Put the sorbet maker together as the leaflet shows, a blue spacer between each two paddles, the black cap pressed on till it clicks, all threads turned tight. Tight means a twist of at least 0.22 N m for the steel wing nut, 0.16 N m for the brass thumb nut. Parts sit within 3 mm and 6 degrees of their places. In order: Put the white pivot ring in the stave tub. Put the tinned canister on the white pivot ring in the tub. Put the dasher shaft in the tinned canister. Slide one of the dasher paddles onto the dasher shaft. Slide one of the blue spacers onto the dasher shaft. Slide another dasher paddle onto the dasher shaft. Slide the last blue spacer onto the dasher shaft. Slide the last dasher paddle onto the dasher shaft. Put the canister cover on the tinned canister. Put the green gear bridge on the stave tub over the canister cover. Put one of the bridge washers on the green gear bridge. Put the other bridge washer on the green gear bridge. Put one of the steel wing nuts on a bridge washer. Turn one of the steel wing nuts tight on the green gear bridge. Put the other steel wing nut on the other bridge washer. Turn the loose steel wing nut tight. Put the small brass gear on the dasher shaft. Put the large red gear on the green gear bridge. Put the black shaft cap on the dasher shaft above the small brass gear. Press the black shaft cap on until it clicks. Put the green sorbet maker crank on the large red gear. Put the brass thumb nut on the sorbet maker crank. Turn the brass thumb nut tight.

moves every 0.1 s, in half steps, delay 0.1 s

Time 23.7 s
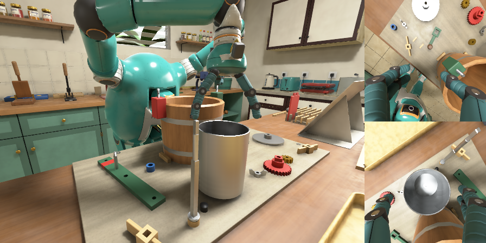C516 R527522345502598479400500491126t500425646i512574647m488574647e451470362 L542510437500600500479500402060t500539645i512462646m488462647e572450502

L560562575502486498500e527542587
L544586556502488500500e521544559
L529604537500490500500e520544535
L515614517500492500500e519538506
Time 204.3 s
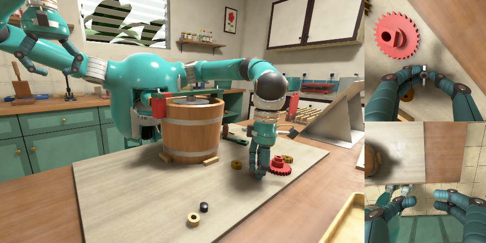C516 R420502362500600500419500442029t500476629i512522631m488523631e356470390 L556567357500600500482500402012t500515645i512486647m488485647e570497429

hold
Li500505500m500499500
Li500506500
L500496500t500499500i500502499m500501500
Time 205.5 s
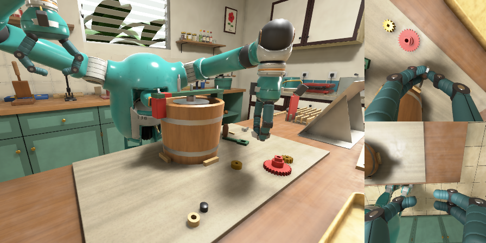C516 R420502362500600500419500442029t500476629i512522631m488523631e356470390 L555536357500600499472499404005t500512644i512494645m488486646e569483430

L432412523500522500500
L417432528500524498500
L406442532500524500500
L399454535502524500500
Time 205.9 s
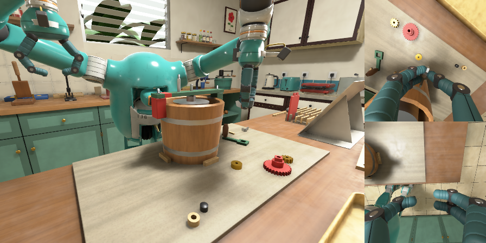C516 R420502362500600500419500442029t500476629i512522631m488523631e355469390 L541517362500600499457500410005t500513644i512494645m488487646e565473431

L399460535502524500500
L399458535502526500500
L397458534500526502500
L399460535500524502500
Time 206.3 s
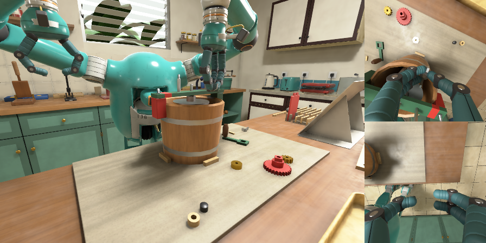C516 R420502362500600500419500442029t500476629i512522631m488523631e356469390 L519507369501600500441500419005t500513644i512494645m488487646e560467428

L399460537502524500500e448468483
L397462536502526500500e444468485
L395472536500526500500
L397486534500526502500i500508497m500512495
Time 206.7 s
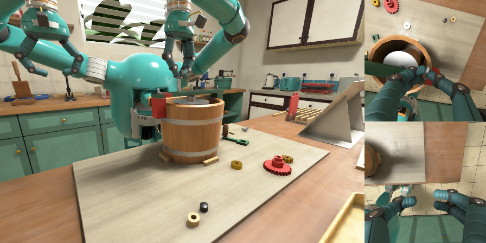C516 R420502362500600501419500442029t500476629i512522631m488523631e356470390 L497499377500600500427500432005t500513644i512494645m488487646e549461425

L425520526500518502500
L456540514500510500500
L485532505502504500500
L496512501
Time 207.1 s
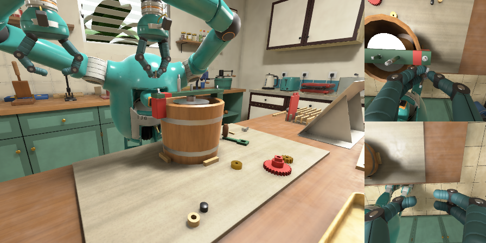C516 R420502362500600500419500442029t500476629i512522631m488523631e356470390 L481501382501600499418500442005t500513644i512494646m488487646e541461421

hold
hold
hold
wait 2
L508504491
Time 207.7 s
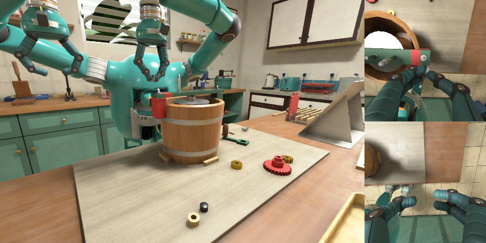C516 R420502362500600500419500442029t500476629i512522631m488523631e356470390 L480503382500600500418500443005t500513644i512494646m488487646e541461421

L515508485
L518512481
L518510481498500500500
L511506486
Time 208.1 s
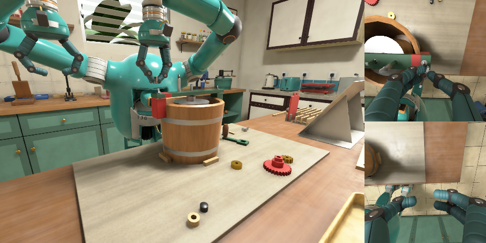C516 R420502362500600500419500442029t500476629i512522631m488523631e356470390 L483504380500600500418500443005t500513644i512494646m488487646e542463420

L506504493
L503506496
L500510498
L500512500
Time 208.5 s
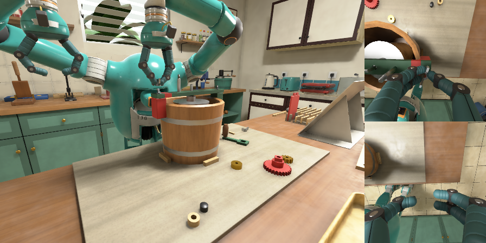C516 R420502362500600500419500442029t500476629i512522631m488523631e356470390 L484506378500600499418500443005t500513644i512494646m488487646e543464420

L500512502
L500512500
L500510500
L500506500
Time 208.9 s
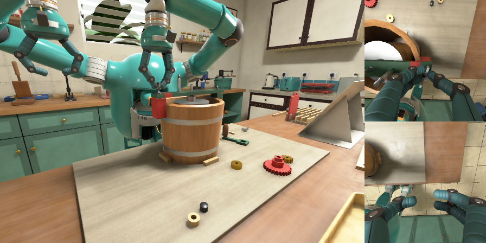C516 R420502362500600500419500442029t500476629i512522631m488523631e356470390 L484508378500600499418500443005t500513644i512494646m488487646e544465420

hold
hold
L500504500
L500508500
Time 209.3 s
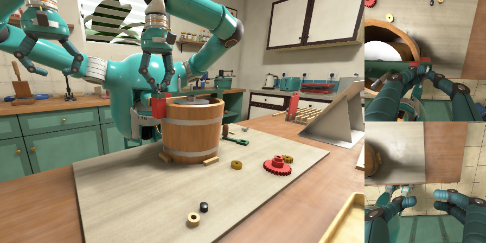C516 R420502362500600500419500442029t500476629i512522631m488523631e356470390 L484509378500600499418500443005t500513644i512494646m488487646e544465420

hold
hold
L500504500500544500500
L498504502500588500500
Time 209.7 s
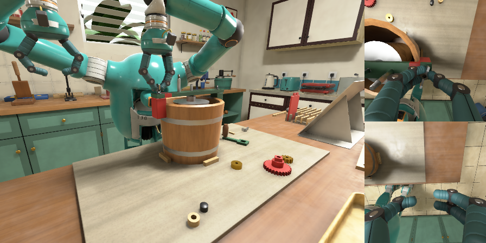C516 R420502362500600500419500442029t500476629i512522631m488523631e356470390 L484509378500600499418500443005t500513645i512495646m488487645e544466420

L498504502500606500500e501514494
L500504502500608500500
L500504502498608500500
L500504502498606500500e504510499
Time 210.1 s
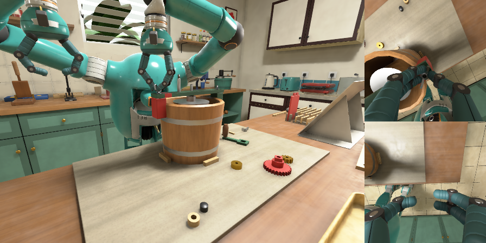C516 R420502362500600500419500442029t500476629i512522631m488523631e356470390 L484510378500600500401500510005t500513645i512495646m488488645e544469418

L500504502500606500500e502498502
L502504502500598500500
L502504502500562500500
L502504500500524500500
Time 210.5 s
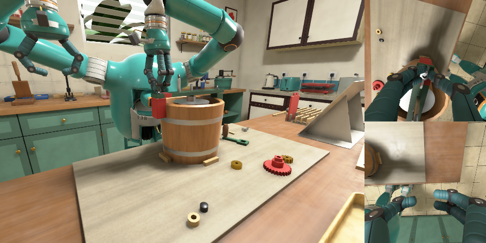C516 R420502362500600500419500442029t500476629i512522631m488523631e356470390 L484510378499600500435500576005t500513645i512494646m488488645e544470418

L502504500
hold
Lt500490496i500506498m500508498
L502502500t500496498i500502499m500503499
L504500501t500501500i500499500m500499500
L504500501t500502500i500498500m500498500
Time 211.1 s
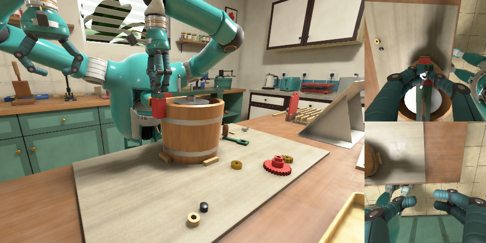C516 R420502362500600500419500442029t500476629i512522631m488523631e356470390 L484510378499600500443500582007t500514645i512494646m488486646e544470418

L504498501t500503500i500497500m500497500
L506496501t500504500i500495500m500496500
L506494501500500498500t500512500i500480500m500487500
Lt500514501i500478500m500485501
L500496502i500478500m500489501
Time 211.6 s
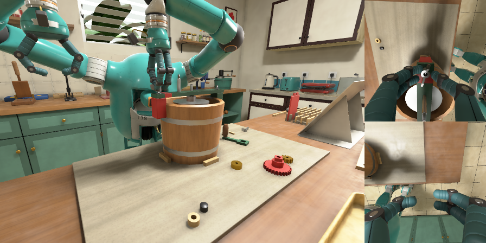C516 R420502362500600500419500442029t500476629i512522631m488523631e356470390 L484509378500600500443500582025t500523645i512483646m488478646e544470418

Li500490500
Lt500502500i500497501
hold
hold
L522500494i500501500e514490511
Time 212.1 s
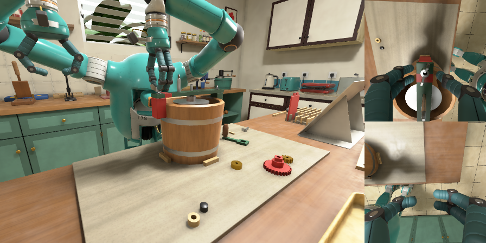C516 R420502362500600500419500442029t500476629i512522631m488523631e356470390 L484508379500600500443500582044t500531646i512469647m488470647e544470418

L541500488e526480522
L547500481
L538500473
L522502464
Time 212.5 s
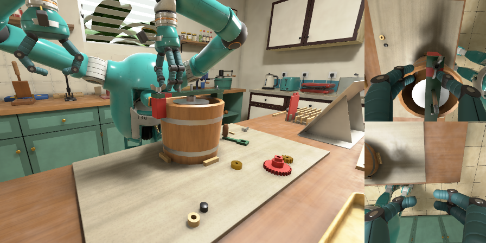C516 R420502362500600500419500442029t500476629i512522631m488523631e356470390 L492508376500600500443500582044t500531646i512470647m488470647e548467421

L505502456
L482502458t500497499
L464502468
L453500489t500497499
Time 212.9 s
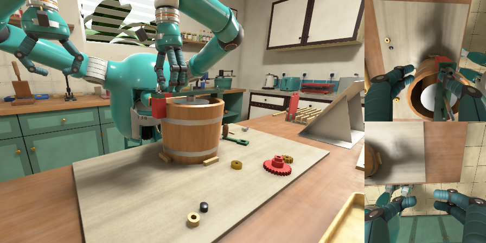C516 R420502362500600500419500442029t500476629i512522631m488523631e356470390 L491509367500600501443499582045t500532646i512470647m488470647e544469418

L451500510
L461500531
L479500545t500502501
L501500547t500503501
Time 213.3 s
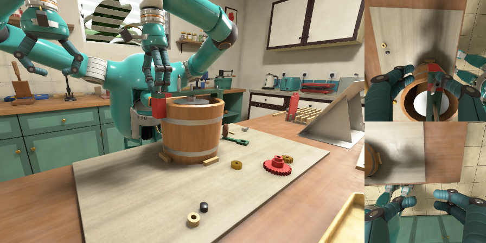C516 R420502362500600500419500442029t500476629i512522631m488523631e356470390 L483509370500600500443500582041t500528644i512470647m488470647e538468416

L520500543
L537500528t500503501
L547500510t500503501e541500520
L547502489e526500513
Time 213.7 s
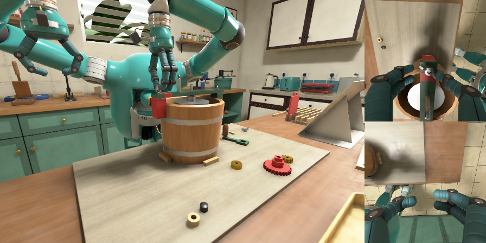C516 R420502362500600500419500442029t500476629i512522631m488523631e356470390 L488509378500600500443500582044t500531646i512470647m488470647e545468419

L538502471
L519502457
L500500451t500498499
L478502459t500496499
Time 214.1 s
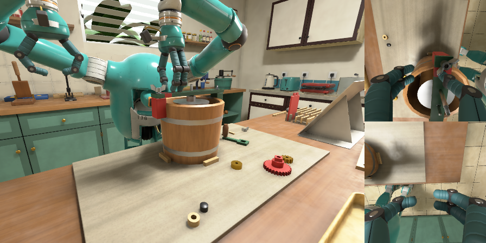C516 R420502362500600500419500442029t500476629i512522631m488523631e356470390 L494509371500600500443500582048t500535646i512470647m488470647e548468420

L461500472
L453500492t500496499
L451500512
L461500531
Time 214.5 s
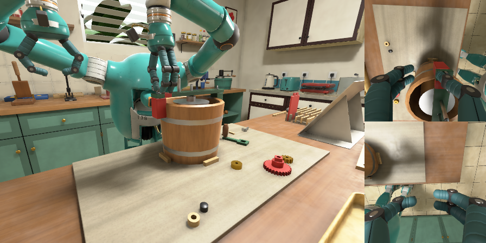C516 R420502362500600500419500442029t500476629i512522631m488523631e356470390 L486509367500600500443500582042t500528645i512470647m488470647e539469417

L479500543
L505500548t500503501
L524500544t500504501
L540500526t500504501
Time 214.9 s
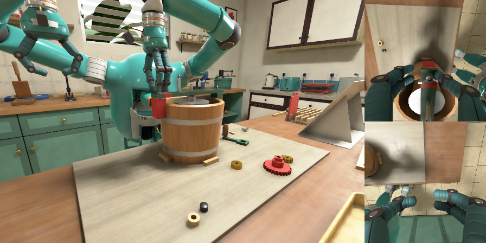C516 R420502362500600500419500442029t500476629i512522631m488523631e356470390 L484509376500600500443500582042t500528645i512470647m488470647e541468418

L545500507t500504501
L544502484
L535502466
L517502455t500498500
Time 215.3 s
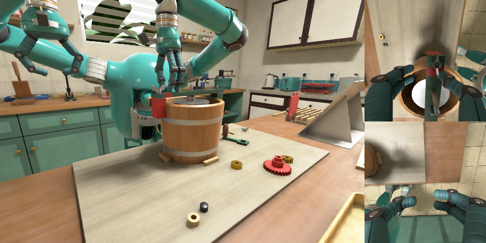C516 R420502362500600500419500442029t500476629i512522631m488523631e356470390 L493509376500600500443500582048t500535646i512470647m488470647e549469421

L497502453t500496499e470498486
L475500460t500495499
L458498473t500495499
L450502494t500496499
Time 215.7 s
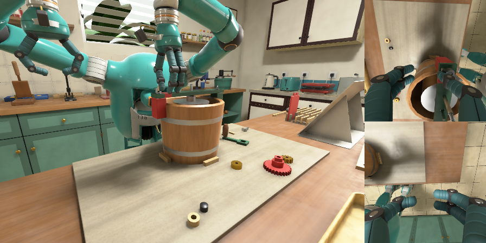C516 R420502362500600500419500442029t500476629i512522631m488523631e356470390 L491509367500600501443500582045t500532646i512470647m488470647e543469418

L452502515
L465500534t500501500
L485500546
L507500546t500504501
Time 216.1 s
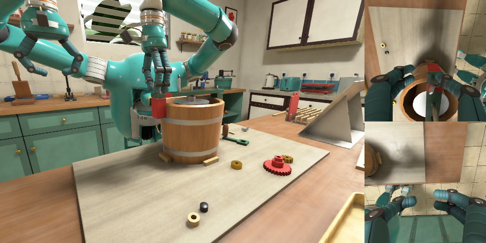C516 R420502362500600500419500442029t500476629i512522631m488523631e356470390 L483509371500600500443500582041t500527644i512470647m488470647e538468416

L525500540
L540500524t500504501
L548500506t500503501
L544500482
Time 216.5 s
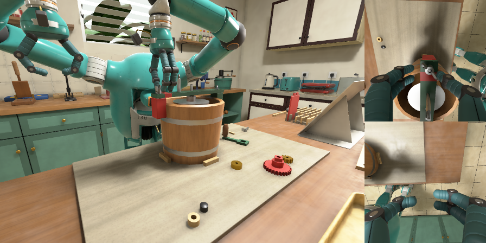C516 R420502362500600500419500442029t500476629i512522631m488523631e356470390 L488509378500600500443500582045t500532646i512470647m488470647e546468420

L533500466
L513502456
L493502452t500497499
L473502460t500496499
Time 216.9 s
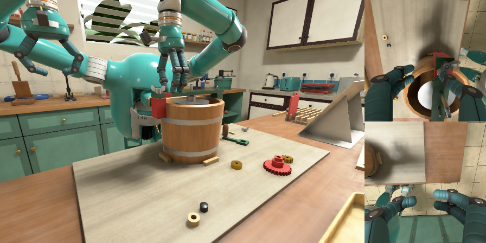C516 R420502362500600500419500442029t500476629i512522631m488523631e356470390 L494509371500600501443499582048t500535646i512470647m488470647e547470420

L456500475t500496499
L451500498t500497500
L455500520t500499500e482488498
L472500535
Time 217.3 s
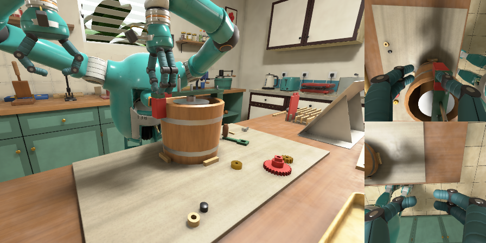C516 R420502362500600500419500442029t500476629i512522631m488523631e356470390 L486510367500600500443500582042t500529645i512470647m488470647e539470416

L488500540t500502500
L496500528t500503500
L500498512t500504501
L497484504
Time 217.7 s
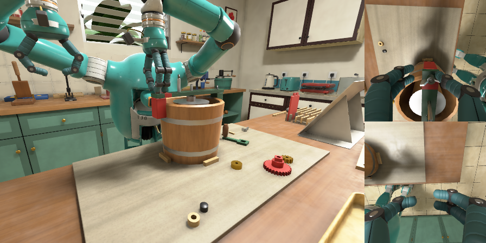C516 R420502362500600500419500442029t500476629i512522631m488523631e356470390 L483510374500600500443500582042t500529645i512470647m488470647e541468417

L493470503500494500500t500504501
L497476505500462500500
L501492506500426500500t500500499
L503500507500410500500t500499500
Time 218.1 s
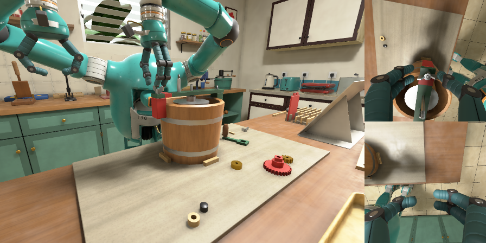C516 R420502362500600500419500442029t500476629i512522631m488523631e356470390 L482505375500600500428500570046t500533646i512470647m488470647e540466418

L505502507502406500500
L504502509502406500500t500499500e507480514
L502500509500406500500e505476515
L502500509500406500500e505478515
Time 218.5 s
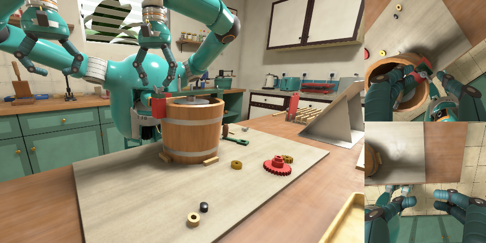C516 R420502362500600500419500442029t500476629i512522631m488523631e356470390 L483506376500600500400500507045t500531646i512470647m488470647e541462420

L502502509500406500500
L503500507500406500500
L503498507500412500500
L503500505502446500500
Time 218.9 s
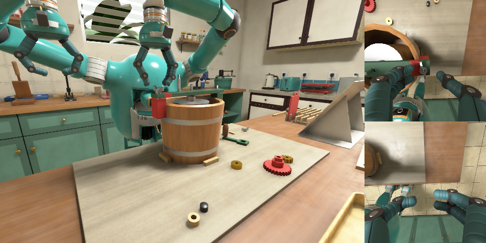C516 R420502362500600500419500442029t500476629i512522631m488523631e356470390 L484506378501600500419500441044t500531645i512470647m488470647e541458423

L502500502
L500502500500496500500
hold
L500500500
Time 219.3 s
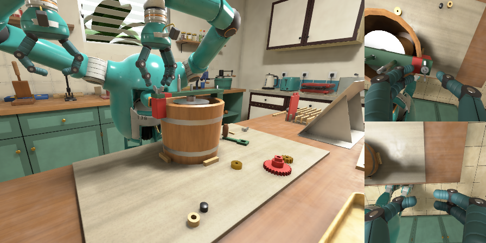C516 R420502362500600500419500442029t500476629i512522631m488523631e356470390 L484506378500600500430500429044t500531645i512470647m488470647e542457424

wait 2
L502508498500496500500t500495500i500505500m500505500
L502516498500492500500
L502520498500494500500t500495500i500505500m500505500
L500516498t500495500i500505500m500505500
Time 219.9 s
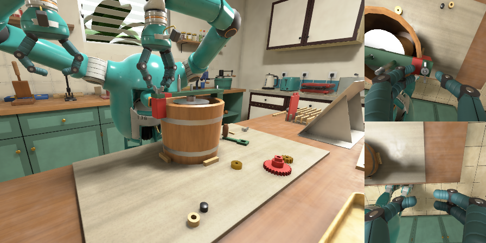C516 R420502362500600500419500442029t500476629i512522631m488523631e356470390 L484507378500600500432500427038t500528645i512473647m488473647e542457424

L500512500t500495500i500505500m500505500
L500510500t500495500i500505500m500505500
L500506500t500495500i500505500m500505500
L500504500t500495500i500505500m500505500
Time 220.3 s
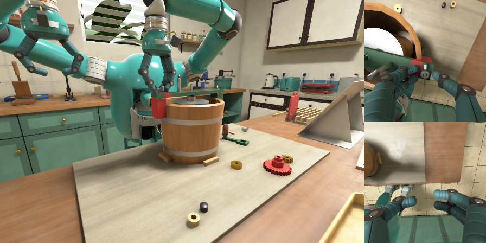C516 R420502362500600500419500442029t500476629i512522631m488523631e356470390 L484510378500600500433500426026t500522645i512478647m488479647e543458423

Lt500495500i500505500m500505500
Lt500495500i500505500m500505500
Lt500495500i500506500m500505500
Lt500500499i500506500m500505500
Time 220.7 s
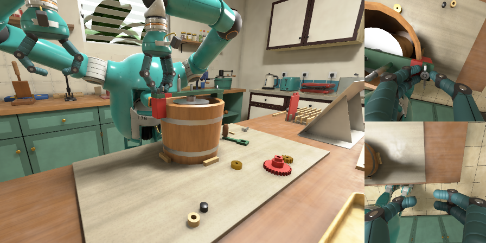C516 R420502362500600500419500442029t500476629i512522631m488523631e356470390 L484511378500600500433500426015t500516646i512484647m488485647e543459423

Lt500501500i500506500m500505500
Li500506500m500500499
Li500501499m500502499
Lt500490496i500506497m500508497
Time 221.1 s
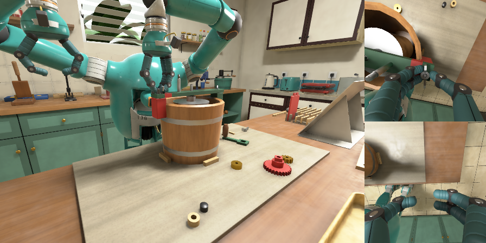C516 R420502362500600500419500442029t500476629i512522631m488523631e356470390 L484511378500600500433500426011t500517646i512490647m488487647e543459423

L500500500500506500500t500485494i500509496m500512496
L500500500500548500500t500488495m500510497e502504498
L500500500500592500500t500487494i500510496m500511496
L500500500500612500500t500484493i500511495m500512495
